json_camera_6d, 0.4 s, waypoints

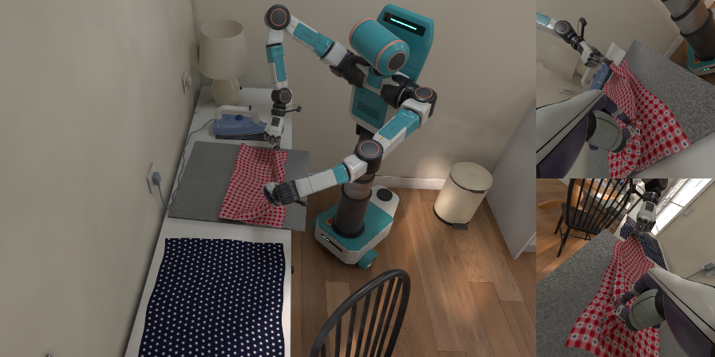R 38 -151 1842, -3 70 71, -27 68 -68, 0, tips 22 47 119, 21 61 122, 7 36 87, -9 31 82, -19 33 74. L 14 100 1596, -35 65 68, -1 72 -69, 0, tips 23 -49 118, 21 -63 123, 7 -36 87, -9 -31 79, -19 -32 72. Camera 1309, 2 -70 -71
{"right": {"position": [0.038, -0.151, 1.842], "rotation": [0.963, 0.209, -0.167, -0.266, 0.680, -0.683], "gripper": 0.000, "thumb": [0.022, 0.047, 0.119], "index": [0.021, 0.061, 0.122], "middle": [0.007, 0.036, 0.087], "ring": [-0.009, 0.031, 0.082], "little": [-0.019, 0.033, 0.074]}, "left": {"position": [0.014, 0.100, 1.596], "rotation": [0.935, 0.249, 0.252, -0.006, 0.721, -0.693], "gripper": 0.000, "thumb": [0.023, -0.049, 0.118], "index": [0.021, -0.063, 0.123], "middle": [0.007, -0.036, 0.087], "ring": [-0.009, -0.031, 0.079], "little": [-0.019, -0.032, 0.072]}}

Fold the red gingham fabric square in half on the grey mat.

{"right": {"position": [0.038, -0.151, 1.842], "rotation": [0.963, 0.211, -0.170, -0.269, 0.680, -0.682], "gripper": 0.000, "thumb": [0.022, 0.050, 0.117], "index": [0.021, 0.059, 0.122], "middle": [0.007, 0.036, 0.087], "ring": [-0.009, 0.031, 0.081], "little": [-0.018, 0.033, 0.075]}, "left": {"position": [0.014, 0.100, 1.596], "rotation": [0.936, 0.247, 0.251, -0.005, 0.721, -0.693], "gripper": 0.000, "thumb": [0.023, -0.054, 0.115], "index": [0.021, -0.059, 0.122], "middle": [0.007, -0.036, 0.087], "ring": [-0.009, -0.031, 0.078], "little": [-0.018, -0.033, 0.072]}}
